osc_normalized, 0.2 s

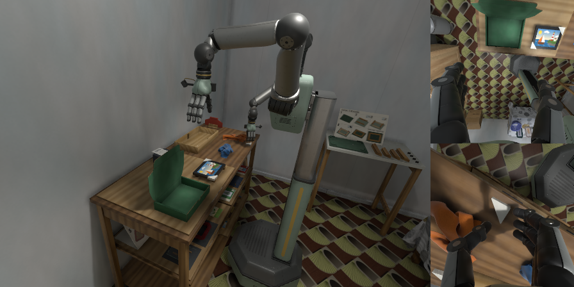R 343 -445 65, 3 -4 -100, -56 83 -5, 38, tips 0 -29 145, 23 27 147, 0 27 147, -23 27 147. L 366 445 523, 0 0 -100, 0 -100 0, 126, tips 0 76 145, 23 -74 147, 0 -74 147, -23 -74 147. Base. Camera -11 1222 798, 33 -84 -43, -92 -40 6

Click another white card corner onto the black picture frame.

[0.001, 0.010, -0.136, 0.000, 0.000, 0.000, 0.40, 0.000, 0.000, 0.000, 0.000, 0.000, 0.000, 0.000, 0.000, 0.000, 0.000, 0.000, 0.000, 0.002, 0.000, -0.001, 0.000, 0.000, 0.000, -1.00, 0.000, 0.000, 0.000, 0.000, 0.000, 0.000, 0.000, 0.000, 0.000, 0.000, 0.000, 0.000, 0.000, 0.000, 0.000]
